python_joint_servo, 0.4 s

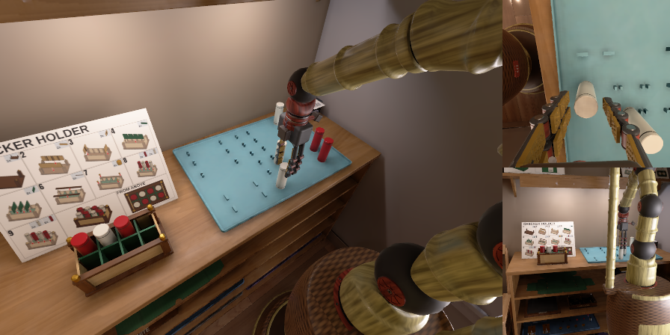R joints 2 -11 31 108 0 52 -96, 460 -16 915, 0 0 -100, 100 7 0, 50. Torso joints 70. Base. Camera 58 383 1458, 58 -38 -72, -49 -87 7
arm.servo_j([0.037, -0.185, 0.542, 1.878, -0.004, 0.903, -1.676])
arm.gripper.move(0.050)
torso.move(0.070)
base.move(0.000, 0.000, 0.000)

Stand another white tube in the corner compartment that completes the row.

arm.servo_j([0.035, -0.183, 0.542, 1.876, -0.006, 0.906, -1.673])
arm.gripper.move(0.009)
